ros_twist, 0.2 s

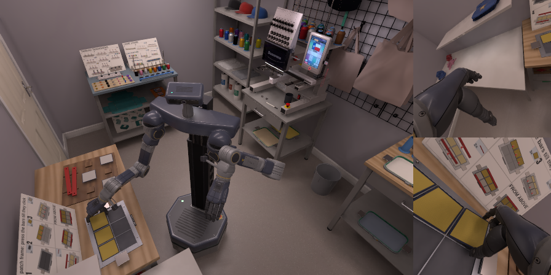R 564 -308 25, 2 -17 -99, 86 -50 10, 56, tips 15 -2 124, 15 95 125, 6 45 63, -10 43 56, -22 42 51. L 409 324 343, 0 0 -100, -100 0 0, 96, tips 15 12 123, 21 -106 124, 4 -106 125, -12 -107 122, -28 -104 102. Base. Camera 922 538 1203, -68 -33 -65, -43 90 0

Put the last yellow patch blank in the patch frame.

right_twist: {linear: {x: -0.001, y: 0.016, z: 0.000}, angular: {x: 0.00, y: 0.00, z: 0.00}}
right_gripper: {position: 0.041}
right_thumb: {thumb_x: 0.000, thumb_y: 0.000, thumb_z: 0.000}
right_index: {index_x: 0.000, index_y: 0.000, index_z: 0.000}
right_middle: {middle_x: 0.000, middle_y: 0.000, middle_z: 0.000}
right_ring: {ring_x: 0.000, ring_y: 0.000, ring_z: 0.000}
right_little: {little_x: 0.000, little_y: 0.000, little_z: 0.000}
left_twist: {linear: {x: 0.000, y: 0.000, z: 0.000}, angular: {x: 0.00, y: 0.00, z: 0.00}}
left_gripper: {position: 0.096}
left_thumb: {thumb_x: 0.000, thumb_y: 0.000, thumb_z: 0.000}
left_index: {index_x: 0.000, index_y: 0.000, index_z: 0.000}
left_middle: {middle_x: 0.000, middle_y: 0.000, middle_z: 0.000}
left_ring: {ring_x: 0.000, ring_y: 0.000, ring_z: 0.000}
left_little: {little_x: 0.000, little_y: 0.000, little_z: 0.000}
cmd_vel: {linear: {x: 0.000, y: 0.000}, angular: {z: 0.00}}
